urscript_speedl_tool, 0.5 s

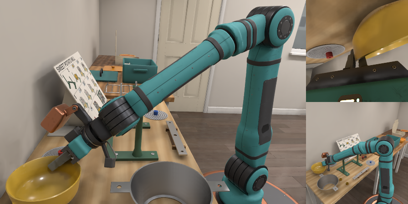R -236 376 491, -75 66 -8, -5 -17 -98, 9. Camera 425, 3 34 94, 100 -8 0

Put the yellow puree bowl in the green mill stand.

speedl(in_tool([-0.110, -0.007, -0.135, 0.06, 0.00, 0.05]), a=5)
rq_move(255)
